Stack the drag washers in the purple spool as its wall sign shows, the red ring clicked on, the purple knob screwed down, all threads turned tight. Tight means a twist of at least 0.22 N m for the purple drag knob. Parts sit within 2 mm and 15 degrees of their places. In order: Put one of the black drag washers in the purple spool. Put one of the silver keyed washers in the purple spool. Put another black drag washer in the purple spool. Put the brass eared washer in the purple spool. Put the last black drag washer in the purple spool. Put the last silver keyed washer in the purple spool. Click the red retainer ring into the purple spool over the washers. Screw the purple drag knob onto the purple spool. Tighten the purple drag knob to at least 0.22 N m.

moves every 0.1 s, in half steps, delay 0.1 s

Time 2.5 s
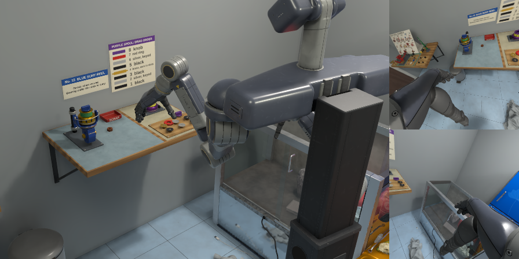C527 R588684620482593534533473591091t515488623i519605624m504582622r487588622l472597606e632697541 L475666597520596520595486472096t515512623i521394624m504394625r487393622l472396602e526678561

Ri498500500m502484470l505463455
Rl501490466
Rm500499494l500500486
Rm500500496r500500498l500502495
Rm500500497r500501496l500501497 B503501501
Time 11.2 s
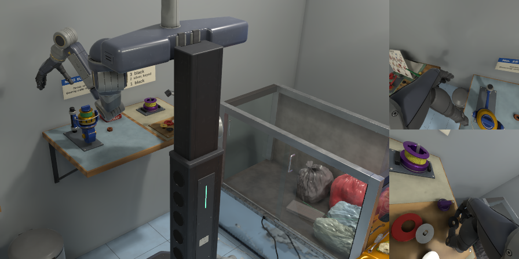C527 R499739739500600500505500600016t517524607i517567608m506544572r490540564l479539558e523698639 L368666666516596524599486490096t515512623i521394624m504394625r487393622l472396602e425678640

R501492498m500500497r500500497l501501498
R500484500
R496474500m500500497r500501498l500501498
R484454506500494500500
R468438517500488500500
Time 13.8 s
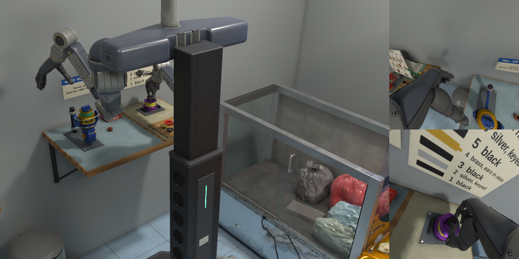C527 R451725767494600498463499593016t517524607i518567608m506544566r491541559l479540554e504695680 L368666666516596524599486490096t515512623i521394624m504394625r487393622l472396602e425678640

R501512498
R501506498
R501502498
hold
hold
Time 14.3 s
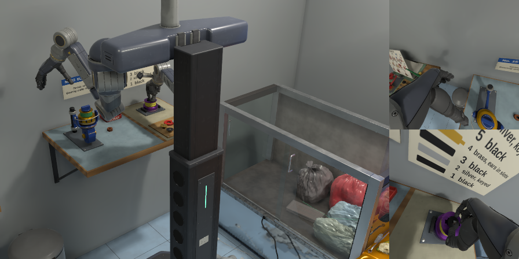C527 R452728767494600498462500593016t517524607i518567608m506544566r491541559l479540554e505696680 L368666666516596524599486490096t515512623i521394624m504394625r487393622l472396602e425678640

R501496498t500501499i500498499
Ri500499500
Rt500499500i500501500
R502494496t500497500i500502500
R506484492t500496500i500504500
R514476482t499492501i499510500m500500503r500500502l500500502
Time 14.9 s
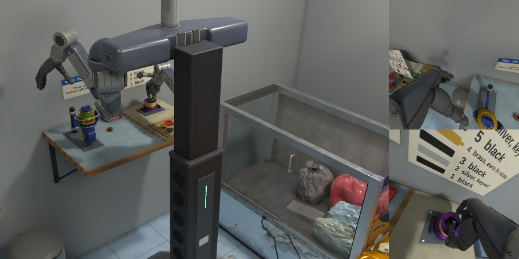C527 R452727767494600498462500593019t517522607i517569608m506544566r491541559l479540554e505696680 L368666666516596524599486490096t515512623i521394624m504394625r487393622l472396602e425678640

R534472458500504500500t499494500m500500505
R554474434501508498500m500500506
R566482422501512498500r499500502l500500502
R570492417501514498500m500500503
R573502416500516496500r500500502l500500502
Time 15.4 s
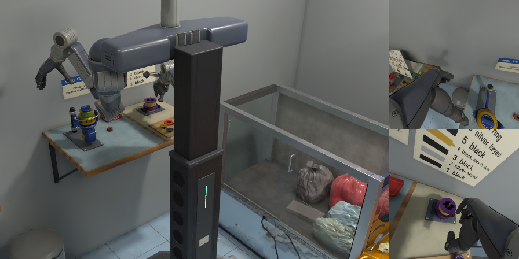C527 R464721752494600499469499595030t516516607i517578608m506544573r490541562l478540557e511699668 L368665666516596524599486490096t515512623i521394624m504394625r487393622l472396602e425678640

R570508417500516496500r500500502
R570512417500516496500r500500502
R569518419500516496500r500500502l500499501
R566526422500516496500
R561532429499514497500
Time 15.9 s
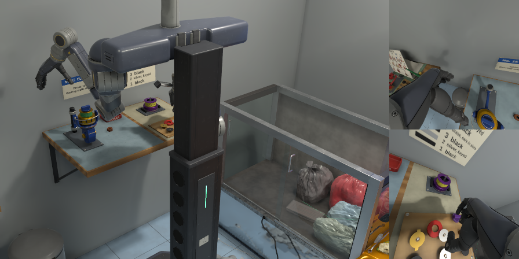C527 R484725730498600501484499599030t516516607i517578608m506544574r490541565l478540559e524699641 L368666666516596524599486490096t515512623i521394624m504394625r487393622l472396602e425678640

R547536444499510497500l501500501
R532536462501506498500e516474446
R516530479
R507522490
R503512497
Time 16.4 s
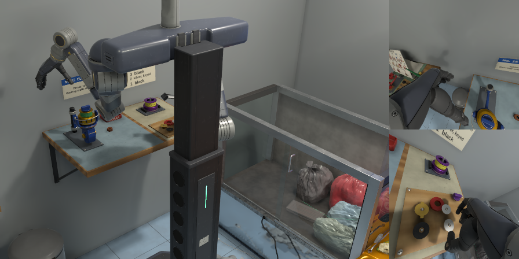C527 R493734719499600501491499600030t516516607i517578608m506544574r490541566l479540560e532691623 L368666666516596524599486490096t515512623i521394624m504394625r487393622l472396602e425678640

hold
hold
hold
hold
R499510497498502499500t500505500i500496500
R500522496
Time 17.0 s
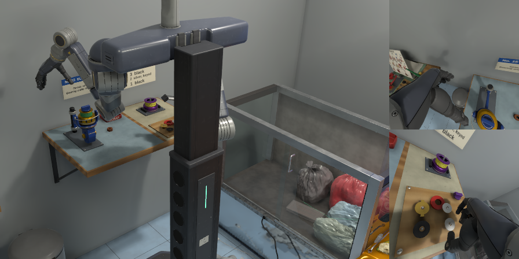C527 R494735719500600501491499600030t516516607i517578608m506544574r490541566l479540560e532691622 L368665666516596524599486490096t515512623i521394624m504394625r487393622l472396602e425678640

R502522496i500495500
R501516498t500503500i500495500
Ri501495500
Ri501495500
R501500498t501502500i501495500
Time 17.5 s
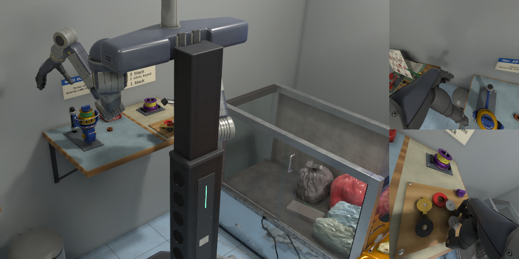C527 R493739718500600500492500600019t516522607i517570608m506544574r490541566l479540560e532691622 L368666666516596524599486490096t515512623i521394624m504394625r487393622l472396602e425678640

Rt501503500i500495500
Ri500499500
Rt500501499i500498499m500500499l500500499
R501498498t500502498i501497498m500500497r500500497l500500497
Rt500503498i501495498
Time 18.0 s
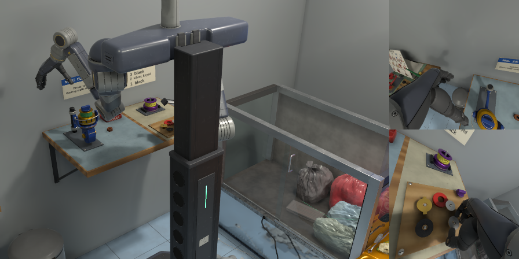C527 R493739718500600500492500600017t517524607i517567608m506544573r490541566l479540559e532691622 L368666666516596524599486490096t515512623i521394624m504394625r487393622l472396602e425678640

R501496498t500503499m500500497r500500497l500500497
R501492498m500500497r500500497l500500498
R501484498t500502499m500500497l500501498
R497474503500498500500m500500497r500501498l500501498
R486454516500490500500
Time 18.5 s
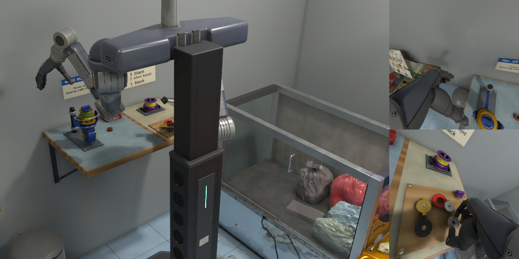C527 R493737718500600500491500600016t517525607i518567608m506544568r490541561l478540555e532691622 L368666666516596524599486490096t515512623i521394624m504394625r487393622l472396602e425678640

R473438532500480500500
R458440549500472500500
R446454561500466500500
R442468566500462500500
R444478567500462500500
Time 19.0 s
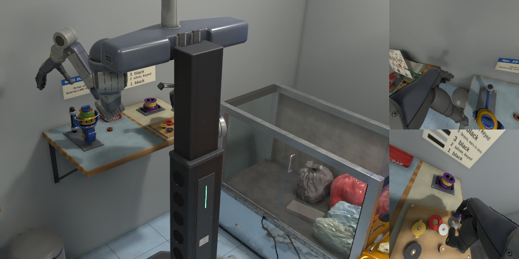C527 R482723731500600500467500595016t517525607i518567608m506544567r490541560l478541554e525698639 L368666666516596524599486490096t515512623i521394624m504394625r487393622l472396602e425678640

R444484565500464500500
R445490563500464500500
R444494565502464501500
R443496569502464501500
R441498568502464501500
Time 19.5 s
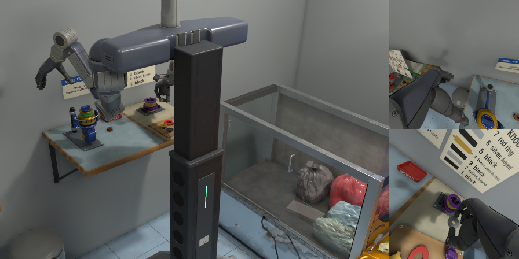C527 R466720750501600500436501577016t517525607i518567608m506544567r490541560l478541554e513700664 L368665666516596524599486490096t515512623i521394624m504394625r487393622l472396602e425678640

R442502566501466503500
R450506558501472503500
R462510546502480501500
R475512526
R488510512502498501500
